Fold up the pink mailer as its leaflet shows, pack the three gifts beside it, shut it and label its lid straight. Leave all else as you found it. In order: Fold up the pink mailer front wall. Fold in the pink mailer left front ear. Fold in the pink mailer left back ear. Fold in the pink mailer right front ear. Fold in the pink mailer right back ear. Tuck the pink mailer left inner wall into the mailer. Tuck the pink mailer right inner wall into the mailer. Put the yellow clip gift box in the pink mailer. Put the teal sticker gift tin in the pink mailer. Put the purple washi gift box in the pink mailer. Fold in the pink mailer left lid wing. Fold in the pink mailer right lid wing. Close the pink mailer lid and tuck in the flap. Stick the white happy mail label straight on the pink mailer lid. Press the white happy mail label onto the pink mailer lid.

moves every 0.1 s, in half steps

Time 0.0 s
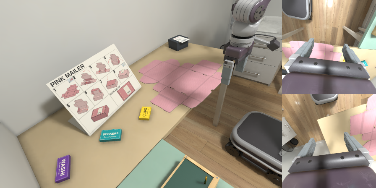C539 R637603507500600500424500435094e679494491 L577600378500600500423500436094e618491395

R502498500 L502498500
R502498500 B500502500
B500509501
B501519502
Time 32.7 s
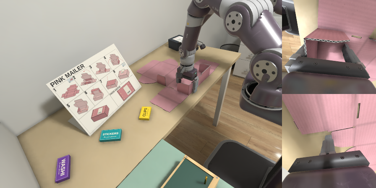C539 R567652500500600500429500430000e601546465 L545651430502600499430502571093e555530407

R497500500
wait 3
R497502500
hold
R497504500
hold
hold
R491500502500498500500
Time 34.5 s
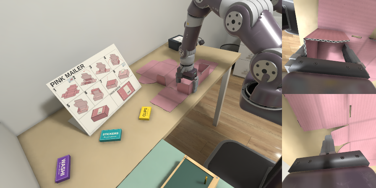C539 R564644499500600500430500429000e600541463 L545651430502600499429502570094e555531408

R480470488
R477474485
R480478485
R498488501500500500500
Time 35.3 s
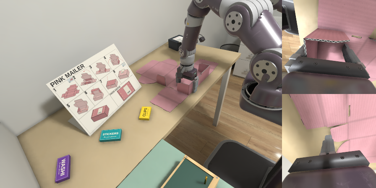C539 R565642501500600500430500429000e602540463 L545651430502600499429502570094e555531408

R505554509
R491532495
R479504484
R470476473
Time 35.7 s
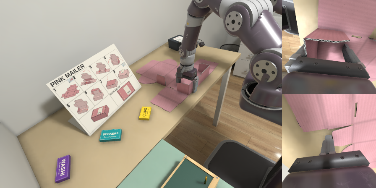C539 R565649500500600500430500429000e600545464 L545651430502600499429502570093e555530407

R462458464
R451462450
R442478439
R441504437
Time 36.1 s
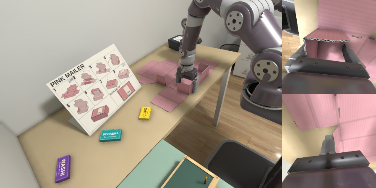C539 R559640494500600501430501429000e597539458 L545651430501600498428502570094e555531408

R446506454
R460514460
R465524467
R473532476
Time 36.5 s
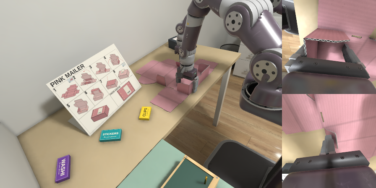C539 R548643483500600500430500429000e592542453 L545651430501600499428502570094e555531408

R479536481
R487530490
R493522495
R496516498
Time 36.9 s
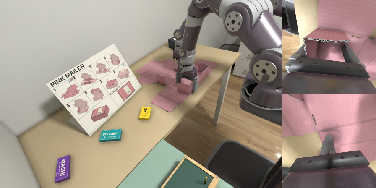C539 R545649480500600500430500429000e589547452 L545651430501600499429502570094e555531408

R497516500
hold
R500502503
R504480507
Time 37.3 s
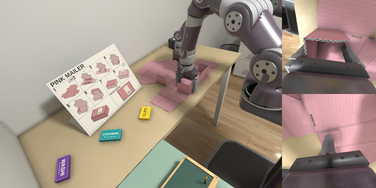C539 R545651480500600500430500429000e589548452 L545651430501600499429502570094e555531408

R511460514
R519454523
R528460531
R541470541
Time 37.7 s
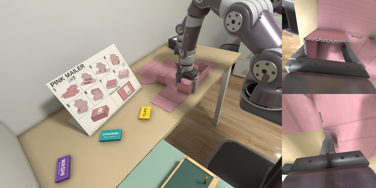C539 R549642484500600500430500429000e593541453 L545651430501600499429502570094e555531408

R552480545500496500510
R547490539500472500500
R537498529500448497518
R525502521500436497500
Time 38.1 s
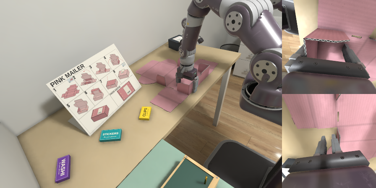C539 R559639492499600500444500417020e599537458 L545651430501600499429502570094e555531408

R518506516500434497510
R514506514500434500500
R513508513500434500510
R510508510500434500500
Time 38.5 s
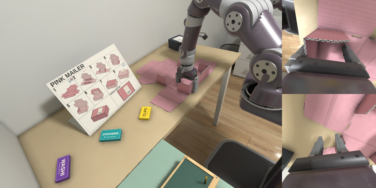C539 R563640495499600500489500401040e600537460 L545651430501600499429502570094e555531408

R505508506502434499518
R496508501502438499500
R488508495503440500518
R482508491503442500500
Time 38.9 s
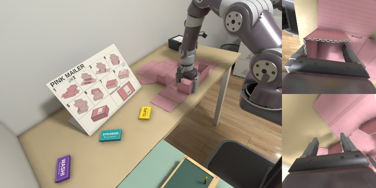C539 R563642495499600501533501406076e600538460 L545651430501600499429502570094e555531408

R475508489503444500518
R473508489503444500500
R475508489503448503500
R484504493501468502500
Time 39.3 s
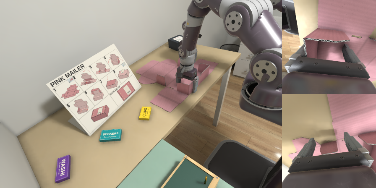C539 R558643493498600503568503426094e598539458 L545651430501600499429502570094e555531408

R492502496500488500500
hold
hold
R472504482500498500500 L502526493
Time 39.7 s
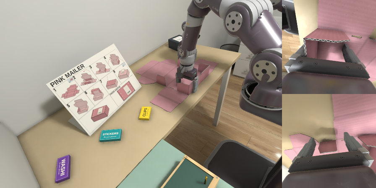C539 R557643492497600502572504430094e597540458 L545651430501600499429502570094e555531408

R451506465500496500500 L502528493
R464506465
R495504478
R510494487
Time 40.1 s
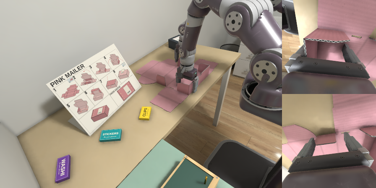C539 R551644486497600503573504431094e594541454 L545651430501600499429502570093e555531408

R512482490496500498500
R517476486495500494500
R522474482495500494500
R527472476492500491500
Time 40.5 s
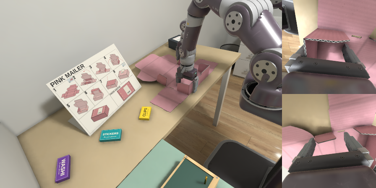C539 R554639483498600502573502432094e596535452 L545651430501600499429501570093e555530408

R531474472488500489500
R535478466485500484500
R540486464483500483500
R542494460485500484500
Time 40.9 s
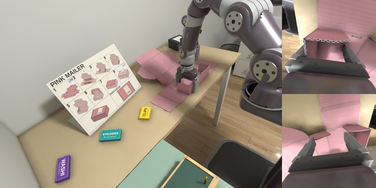C539 R559632478504600496573494432094e598529450 L545651430501600499429501570093e555531408

R544504462
R542514463
R539522465496500495500e503484495 Le490528510
R534528469499500498500
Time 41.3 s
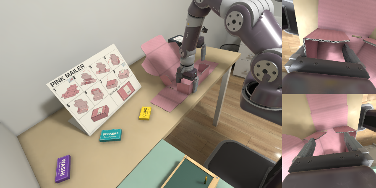C539 R567630472506600495573492432094e601523448 L545651430501600499429501570094e555531408

R528534474501502502500
R519534482500502500500
R511532491499500498500
R504532499497500500500
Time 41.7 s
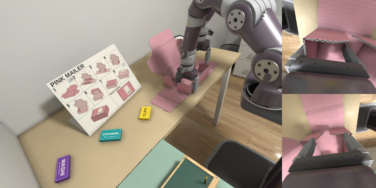C539 R570633468500600500573500432093e603520445 L545651430501600499429501570094e555531408

R503532500496500498500
hold
R502530499
hold
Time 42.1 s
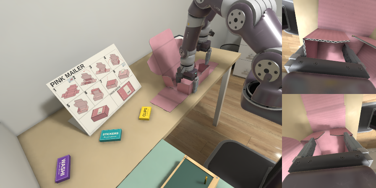C539 R570633468497600503573504432093e603519445 L545651430501600499429501570094e555531408

hold
R504528499490500490493
R506526498488500489485
R507522499
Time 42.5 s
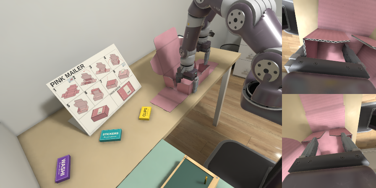C539 R571634467499600501573502431077e603520445 L545651430501600499429501570094e555531408

R504518499490500490493
R506520498490502490500
R503518497491502492493
R503520497
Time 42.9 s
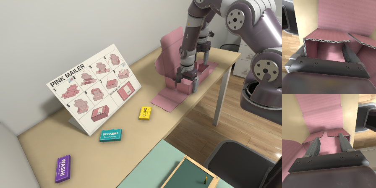C539 R572635467502600498572497431061e602521446 L545651430501600499429501570094e555531408

R503520497495500494500
hold
hold
R503522497495500497497
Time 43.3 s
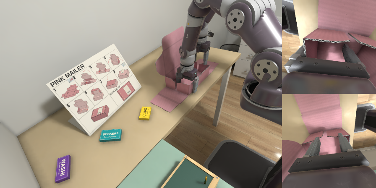C539 R572635467504600497572495431060e602521446 L545651430501600499429501570094e555531408

R505524496492500494500
R505524496491500492500
R504526499492500494500 L502524493
R504526499 L503512497496500495500
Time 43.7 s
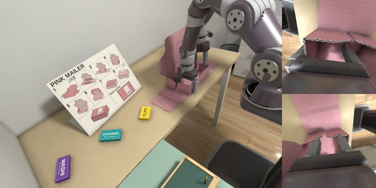C539 R572635466508599493572490432055e601523447 L545651430501600499429501570094e555531408

R503526500497502497500 L503496500499500498500
L503478497496498498500
L503458497495496497500
L500438497
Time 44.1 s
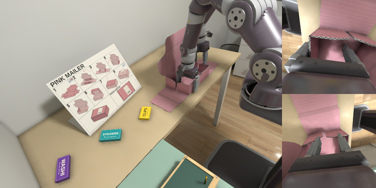C539 R572636466509599492572488431055e601523447 L545647429501600499428501569094e557527406

L496426498
L489426493
L480436485499496498475
L467454475500478500500
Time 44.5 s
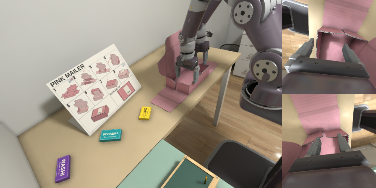C539 R572636466509599492572488431055e601523447 L544632427502600499427502568090e558516398

L454472466500456500460
L442488457500446503476
L434498451500444503471
L433506449500444503500
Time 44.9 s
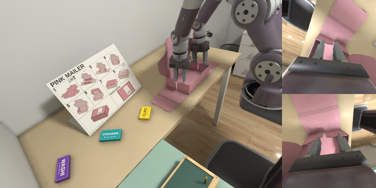C539 R572636466509599492572488431055e601523447 L533628419501600500408501539021e552512391

L434512451500442503495
L439520454500438503500
L443526456498436501495
L446532456500434500500
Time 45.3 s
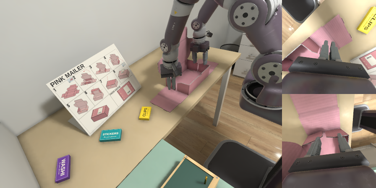C539 R572636466509599492572488431055e601523447 L522631410500600500400500503011e544515386

L447538458500432500497
L447538461498432501500
L450540461498434501495
L455540464498434501500
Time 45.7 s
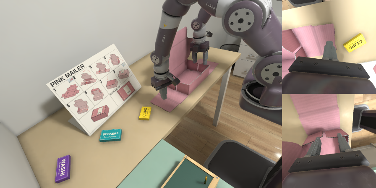C539 R572636466509599492572488431055e601523447 L509639400501600500413501451000e534521382

L462540469498438501500
L472540479498460501500
L483538488
L492526496
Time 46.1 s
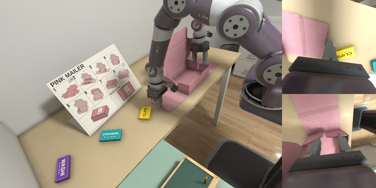C539 R572636466509599492572488431055e601523447 L503648395501600500431500427000e527528381

L497510500
hold
hold
hold
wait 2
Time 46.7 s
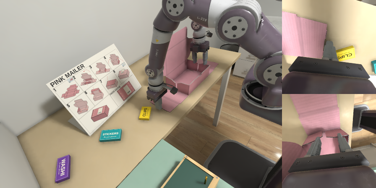C539 R572636466509599492572488431055e601523447 L503649395500600500431500427000e527529381

L501500504
hold
L500500503
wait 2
R502524499 L499510506
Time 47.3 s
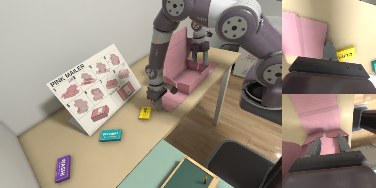C539 R572636466509599492572488431055e601523447 L503649395500600500431500428000e527529381

R500522500 L501520507
L502518509
L505508509
L508502509
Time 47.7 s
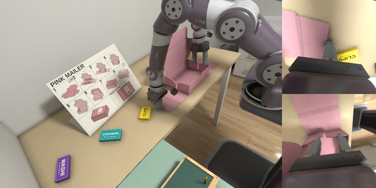C539 R572636466509599492571488431055e601523447 L504652396500600500431500428000e526532382

L508502509
L506500508
hold
R501522502
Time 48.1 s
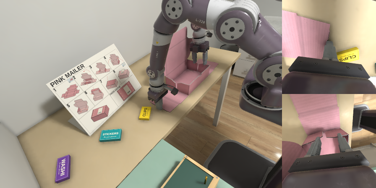C539 R572636466509599492571488431055e601523447 L504652397500600499431499428000e527531383

hold
hold
hold
L505496506
L505492506
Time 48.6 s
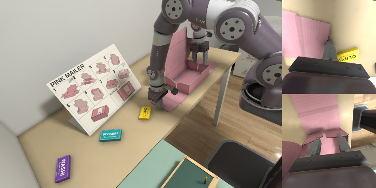C539 R572636466509599492571488431055e601523447 L504652397499600499431499428000e527531383

L506488508
L508484509
L509478511
L510470512
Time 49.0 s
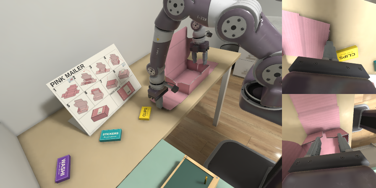C539 R572635466509599492571488431055e601523448 L504648397499600499431499428000e529529383

L513464515
L515464519
L516468520
L519472523
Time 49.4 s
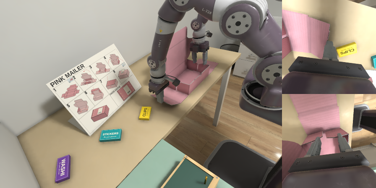C539 R572635466509599492571488431055e601523448 L506641399500600499431499428000e533523382

L516478520503500497500
L497492500511500488500
L477512475520500481500
L466536465527500476500
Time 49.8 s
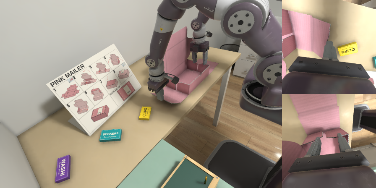C539 R572635466509599492571488431055e601523447 L506639399506600506431509428000e530522378

L472552472528500474500
L487556487528500474500
L503550503525500477500
L511524522519500482500
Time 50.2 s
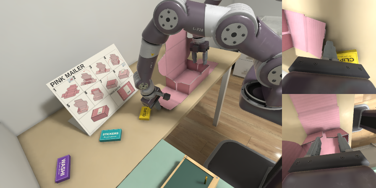C539 R572635466509599492571488431055e601523448 L503650395524594525436535432000e518535370

L516494536514500489500
L518464537511500491500
L518448534511500491500
L520442540510500490500
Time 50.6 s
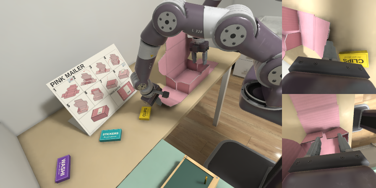C539 R572635466509599492571488431055e601523448 L505645401531589533438545436000e519534370

L524444548506500492500
L525460552505500496500
L523482551
L516516536
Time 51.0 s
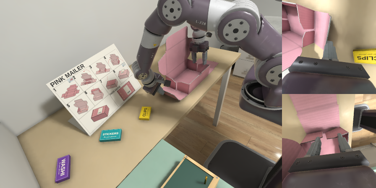C539 R572635466509599492571488431055e601523448 L510637411534587536440550437000e523529374

L508544519
L505560512
L507554512497498500500
L510508515487498516500
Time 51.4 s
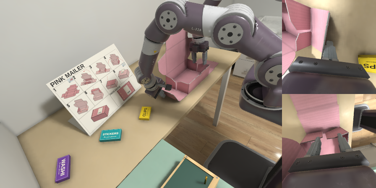C539 R572635466509599492571488431055e601523448 L510646414534587536440549437000e521537378

L515458519475496533500
L518442519473496543500
L518456519477496545500
L514470514482498541500
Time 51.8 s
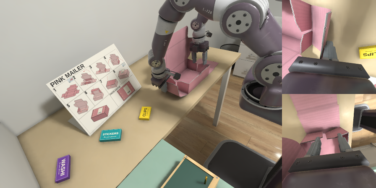C539 R572635467509599492571488431055e601523448 L513638417509597521433521429000e535523385

L513474513484498537500
L515472519494498533500
L524468529514496533500
L529466533534498532500
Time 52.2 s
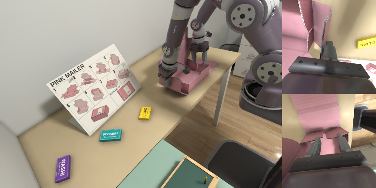C539 R572635466509599492572488431055e601523447 L516633421484597519431503427000e546515388

L523474522542498533500
L515484511544498531540
L504492499543496530540
L501496494537496526540
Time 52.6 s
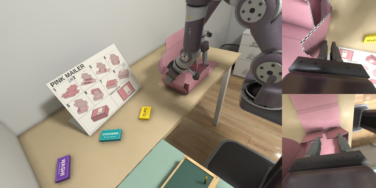C539 R572635466509599492572488431055e601523448 L519628423462580546432509428030e549515388

L502500496521498516534
L502504499
hold
hold
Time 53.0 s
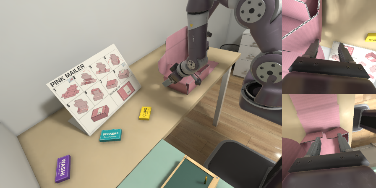C539 R572635466509599492571488431055e601523448 L519628422456572553432511428064e548518389

hold
hold
R506522501 L506510511507502486500
R504522502 L509518521515504475497
R503522503 L509522526520504468500
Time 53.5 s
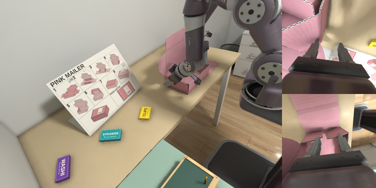C539 R572635467509599492572488431055e601523448 L521630425465572560433525430061e545519388

L510520528519504469500
L514512533509502480500
R503522503 L519504536501502492489
L526502541493502501500
